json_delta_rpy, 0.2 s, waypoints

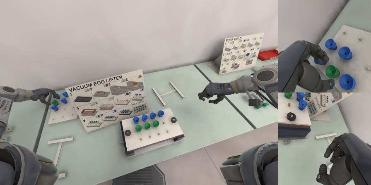R 421 -361 193, 1 0 -100, 42 91 1, 7, tips 17 30 107, 18 63 108, 7 43 74, -10 40 66, -21 39 59. L 512 600 67, 0 0 -100, -99 17 0, 42, tips 14 -18 125, 24 -75 126, 6 -76 125, -10 -40 66, -22 -39 60. Base. Head 0 52. Camera 108 0 674, 61 0 -79, 0 -100 0

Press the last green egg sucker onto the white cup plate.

{"right": {"position": {"x": 0.1, "y": -0.5, "z": -0.2}, "rotation": {"roll": 0.0, "pitch": 0.1, "yaw": -0.8}, "thumb": {"thumb_x": 0.0, "thumb_y": -0.1, "thumb_z": 0.0}, "index": {"index_x": 0.0, "index_y": 0.2, "index_z": -0.3}, "middle": {"middle_x": 0.0, "middle_y": 0.1, "middle_z": -0.5}, "ring": {"ring_x": 0.0, "ring_y": 0.0, "ring_z": -0.2}, "little": {"little_x": 0.0, "little_y": 0.3, "little_z": 0.2}}, "left": {"position": {"x": 0.3, "y": 0.0, "z": -29.0}, "grip": 0.16, "thumb": {"thumb_x": 0.2, "thumb_y": -14.2, "thumb_z": 0.0}, "index": {"index_x": 0.0, "index_y": 15.4, "index_z": 0.0}, "middle": {"middle_x": 0.0, "middle_y": 13.0, "middle_z": 0.0}, "ring": {"ring_x": -0.1, "ring_y": -0.9, "ring_z": 0.0}, "little": {"little_x": 0.2, "little_y": 0.0, "little_z": 0.0}}, "base": {"forward": -0.2, "left": 0.0, "turn_left": 0.0}, "head": {"pan": 0.0, "tilt": -0.1}}
